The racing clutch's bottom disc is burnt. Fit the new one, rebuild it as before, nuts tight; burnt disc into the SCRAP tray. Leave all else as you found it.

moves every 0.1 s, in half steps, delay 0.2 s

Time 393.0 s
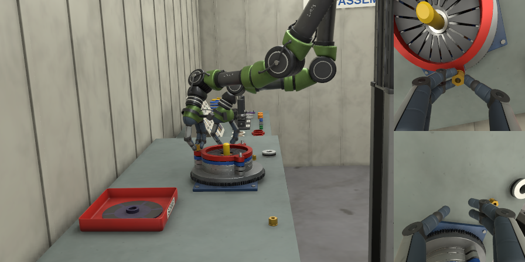C512 R524609715508600502598492516034t500474646i512525646m488525646e620537696 L493597658506600506432508427010t500514644i512487646m488487645e568522617

L502496500500618506500
L502496500
L502496498500530504500
hold
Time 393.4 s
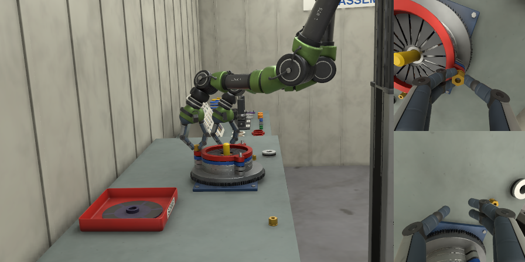C512 R524609715508600502598492516034t500474646i512525646m488525646e620537696 L493597658508600500400508496010t500514644i512487646m488487645e576528610

hold
hold
Lt500475486i500520490m500520490
Lt500490496i500508497m500508497
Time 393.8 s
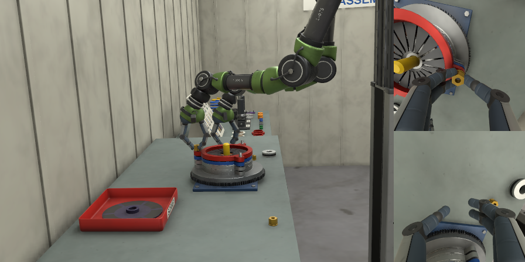C512 R524609715508600502598492516034t500474646i512525646m488525646e620537696 L493597658507600499400507503010t500514644i512487646m488487646e577529608

Lt500501500i500499500m500499500
Lt500502500i500498500m500498500
Lt500502500i500497500m500497500
L502498498t500503500i500496500m500497500
Lt500509500i500490500m500491500
Lt500509501i500489500m500490500
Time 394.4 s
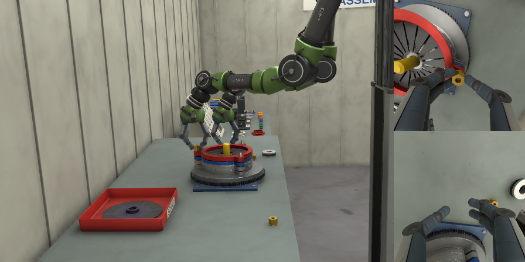C512 R524609715508600502598492516034t500474646i512525646m488525646e620537696 L493597658506600499400506503017t500517644i512484646m488483646e577529608

Lt500506501i500493500m500492500
Li500498501m500497501
L502498500500496500500
L504496498500456500500m500501500
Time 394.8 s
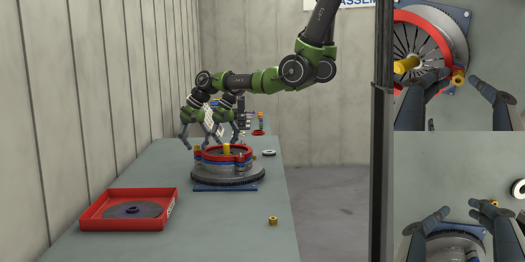C512 R524609715508600502598492516034t500474646i512525646m488525646e620537696 L493597658506600499400506503035t500526645i512474646m488474646e577529608

L504494498502410500500
L504494496502372500500
L502496498500352500500
L500496496498344502500
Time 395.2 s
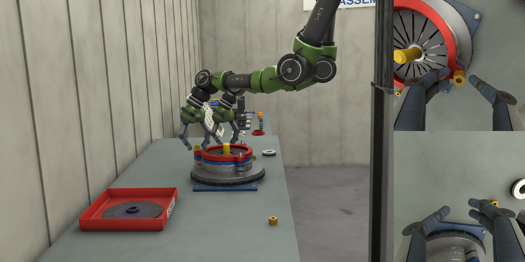C512 R524609715508600502598492516034t500474646i512525646m488525646e620537696 L493597658507600502403507476034t500526645i512475647m488475646e576528610

L500496496498342502500
L502496496498342502500
L504496496498342500500
L504496496498342500500
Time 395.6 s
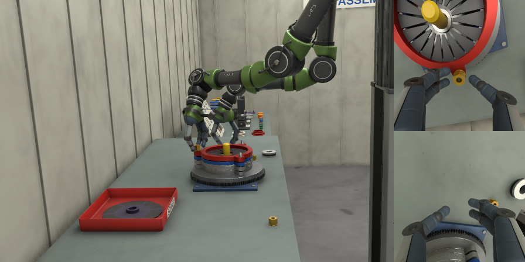C512 R524609715508600502598492516034t500474646i512525646m488525646e620537696 L493597658503600507454508412034t500526645i512475647m488475646e568522617

L504496496498342498500
L504496496498342498500
L504496496500342498500
L506496496500342498500
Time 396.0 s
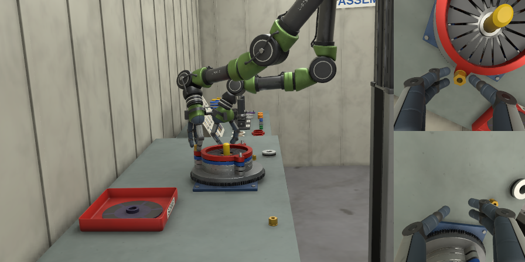C512 R524609715508600502598492516034t500474646i512525646m488525646e620537696 L493597658496600507538508408034t500526645i512475647m488475646e557513623

L506496496500342498500
L506496498500342498500
L504496498502342498500
L504498500502342498500
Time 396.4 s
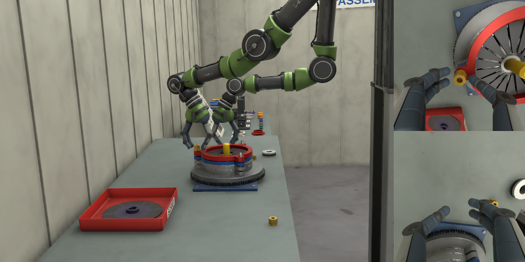C512 R524609715508600502598492516034t500474646i512525646m488525646e620537696 L493597658492600502595508470034t500526645i512475647m488475646e551509621

L504498500502342498500
L504498500502342498500
L504496500502340500500
L504496500504340500500
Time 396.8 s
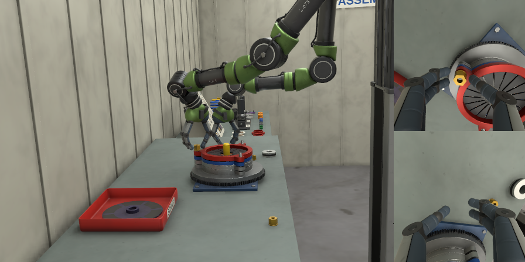C512 R524609715508600502598492516034t500474646i512525646m488525646e620537696 L493597658493600495584509553034t500526645i512475647m488475646e556516614

L504498500504342500500
L502500500504342502500
L502502502504348502500
L500500504504386502500
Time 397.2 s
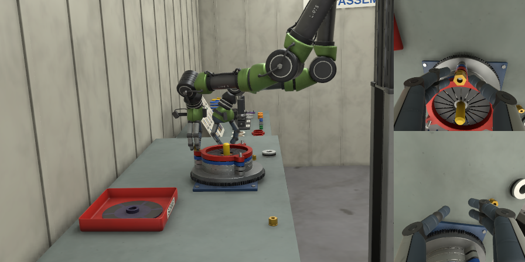C512 R524609715508600502598492516034t500474646i512525646m488525646e620537696 L493597658499600492513509599034t500526645i512475647m488475646e567525607

L500500504504434502500
hold
hold
hold
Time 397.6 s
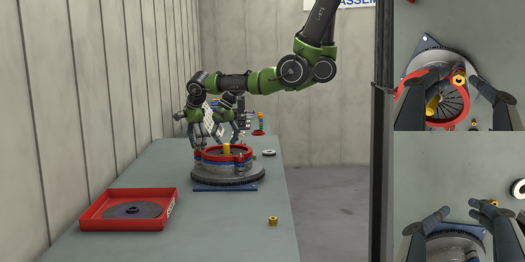C512 R524609715508600502598492516034t500474646i512525646m488525646e620537696 L493597659503600494455507589034t500526645i512475647m488475646e574529605

hold
Lt500497500i500504499m500503500
Lt500489500i500513499m500511500
Lt500489500i500513500m500511500
Lt500489500i500511500m500511500
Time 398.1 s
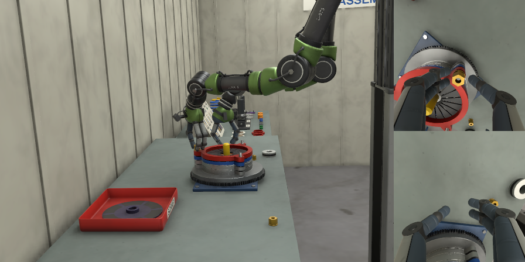C512 R524609715508600502598492516034t500474646i512525646m488525646e620537696 L493597659503600494454507588031t500524645i512477647m488476646e575529605

Lt500493497i500505498m500505498
Lt500482491i500513494m500514494
L502498498500504500500t500471482i500522488m500523488
L504498498500534500500t500470482i500523488m500524488
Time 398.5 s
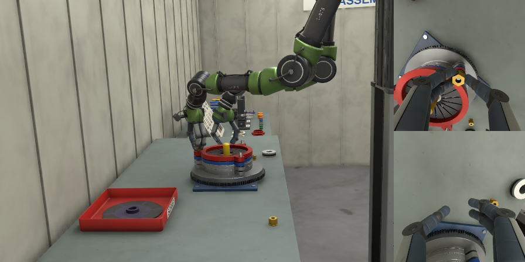C512 R524609715508600502598492516034t500474646i512525646m488525646e620537696 L493597659503600494454507588014t500516645i512486647m488484647e575529605

L504496498498574500500t500471482i500523488m500524488
L506496496498612500500
L506496496500636500500
L506496496502648500500
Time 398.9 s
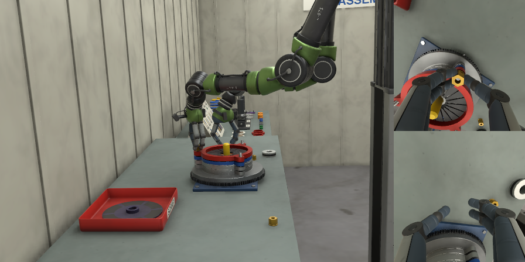C512 R524609715508600502598492516034t500474646i512525646m488525646e620537696 L493597659502600493467507594010t500514644i512488645m488486645e573528605

L506496496502654498500
L504496494502656498500
L504496494502656498500
L502496494500656496500
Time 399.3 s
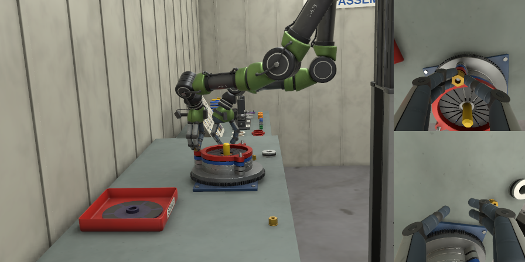C512 R524609715508600502598492516034t500474646i512525646m488525646e620537696 L494598659495600493551509586010t500514643i512488645m488486645e565523608

L502494494500656496500
L502494494500656496500
L500494494500656496500
L500494494498656498500
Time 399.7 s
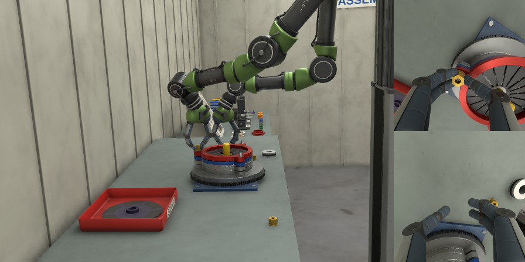C512 R524609715508600502598492516034t500474646i512525646m488525646e620537696 L494598658492600498596509528010t500514643i512488645m488486645e554514615

L500494494498656498500
L498494494498656500500
L498494494496656500500
L498494496496656500500
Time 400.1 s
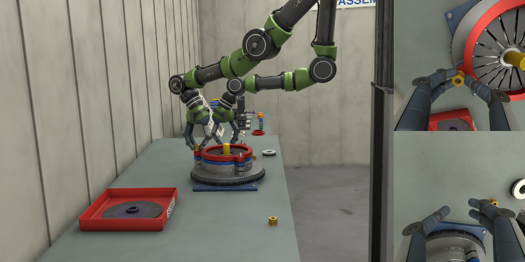C512 R524609715508600502598492516034t500474646i512525646m488525646e620537696 L494598658494600505578508438010t500514643i512488645m488486645e551508622

L498496498496656500500
L498496498496656500500
L498494498496652502500
L498494498496614502500
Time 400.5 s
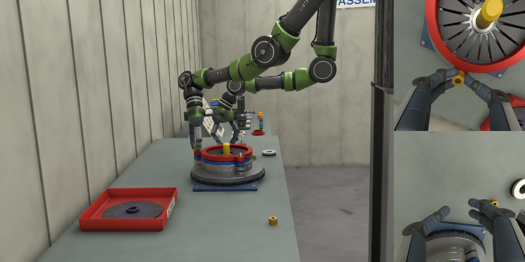C512 R524609715508600502598492516034t500474646i512525646m488525646e620537696 L494598658500600508505508400010t500514643i512488645m488486645e558514622

L500494498496568502500
hold
hold
L502494498500504502500
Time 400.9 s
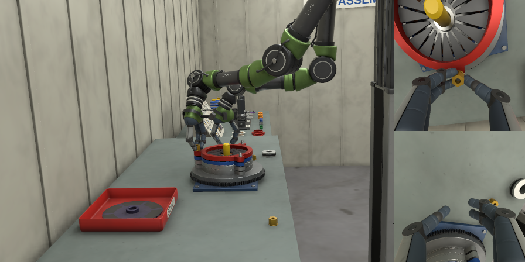C512 R524609715508600502598492516034t500474646i512525646m488525646e620537696 L493598658504600506450507414010t500514643i512488645m488486645e567521618

hold
hold
Lt500476487i500519491m500519491
Lt500491496i500507497m500508497
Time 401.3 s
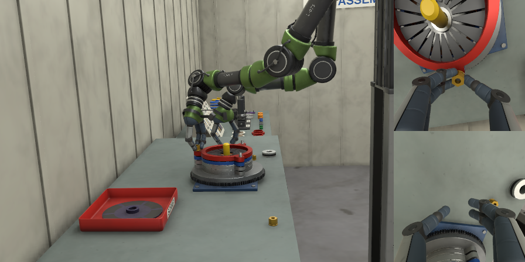C512 R524609715508600502598492516034t500474646i512525646m488525646e620537696 L493598658504600506447507415010t500514643i512488645m488486645e568522618

Lt500501500i500499500m500499500
Lt500502500i500498500m500498500
L502496498t500503500i500497500m500498500
Lt500503500i500497500m500497500
Lt500508501i500491500m500493500
Li500489500m500492500
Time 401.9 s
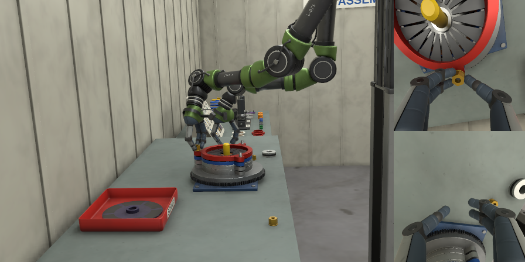C512 R524609715508600502598492516034t500474646i512525646m488525646e620537696 L493597658503600506447507415017t500517644i512485646m488483646e568522618

Lm500494500
Lt500503501i500497501m500498501
L502498498500496500500
L504496498500460500500
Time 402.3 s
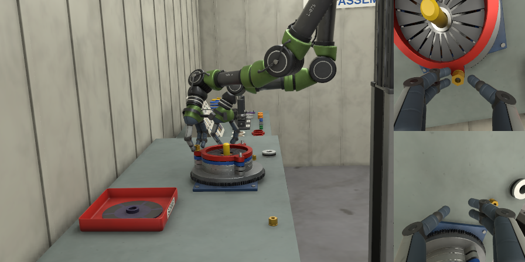C512 R524609715508600502598492516034t500474646i512525646m488525646e620537696 L493597658503600506447506415032t500524645i512475646m488476646e568522618

L504494500502418500500
L504494500502384500500
L504496498500368500500
L504496496498362498500
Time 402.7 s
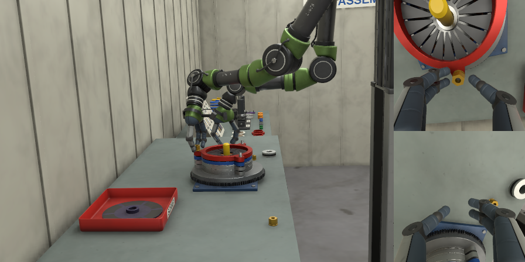C512 R524609715508600502598492516034t500474646i512525646m488525646e620537696 L493597658502600507462507408034t500526645i512475647m488475647e566520619

L504496496498358498500
L506496496500358498500
L506496496500358500500
L506496496500358500500
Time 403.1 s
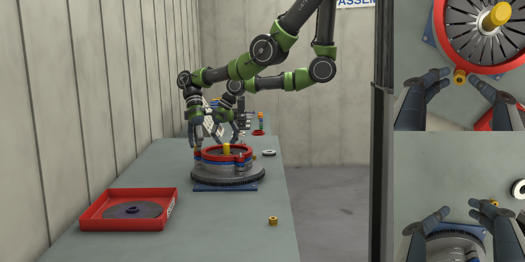C512 R524609715508600502598492516034t500474646i512525646m488525646e620537696 L493597658497600507535508407034t500526645i512475647m488475647e556512623

L504496498500358498500
L504496498500358498500
L504498500502358498500
L504498500502358498500
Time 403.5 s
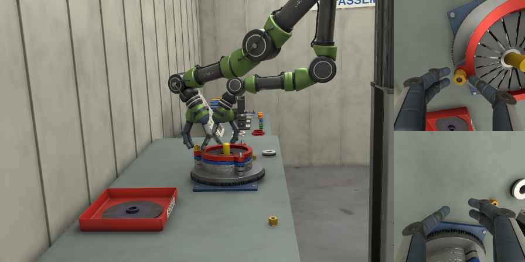C512 R524609715508600502598492516034t500474646i512525646m488525646e620537696 L493597658492600503591508458034t500526645i512475647m488475647e551509621

L504498500502358498500
L506498500502358498500
L506500498502362500500
L506500500502396500500
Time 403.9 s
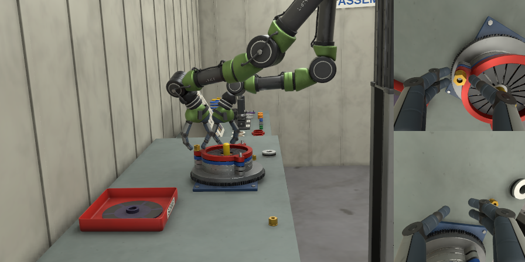C512 R524609715508600502598492516034t500474646i512525646m488525646e620537696 L493597658492600497593508534034t500526645i512475647m488475647e555514615

L506500500
L504500500502474500500
hold
hold
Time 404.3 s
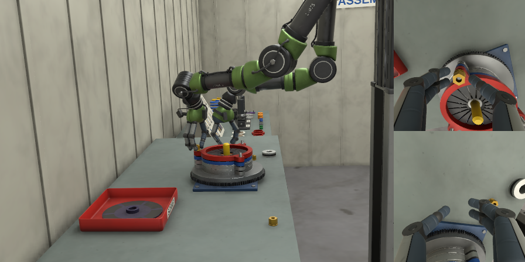C512 R524609715508600502598492516034t500474646i512525646m488525646e620537696 L494597658496600494556508582034t500526645i512475647m488475647e562521610

hold
Lt500497500i500504500m500504500
Lt500495500i500505500m500506500
Lt500495500i500505500
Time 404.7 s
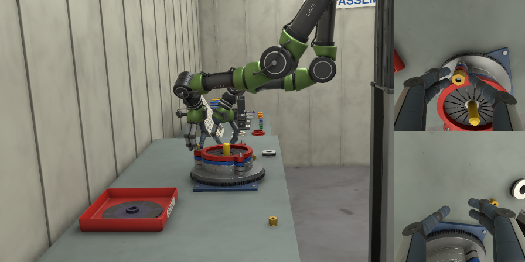C512 R524609715508600502598492516034t500474646i512525646m488525646e620537696 L494597658496600494553507584034t500526645i512475647m488475647e563522609

L502498498t500495500i500506500m500506500
Lt500495500i500505500m500506500
Lt500495500i500506500m500506500
Lt500495500i500506500m500506500
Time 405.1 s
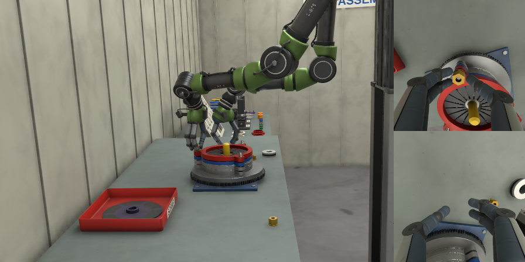C512 R524609715508600502598492516034t500474646i512525646m488525646e620537696 L494597658496600494553507584023t500521645i512480647m488481647e563522609

Lt500501500i500501500m500506500
Lt500489495i500509496m500509496
Lt500475487i500519491m500518491
Lt500471484i500523489m500521489
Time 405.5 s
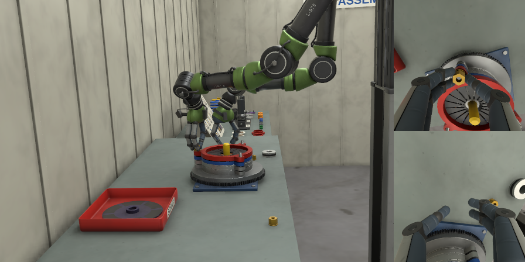C512 R524609715508600502598492516034t500474646i512525646m488525646e620537696 L494597658496600494553507584016t500518646i512484647m488487648e563522609

Lt500476488i500519491m500516492
Li500519491
Lm500517492
Lt500476488i500520491
hold
Lt500475487i500521491m500518491
hold
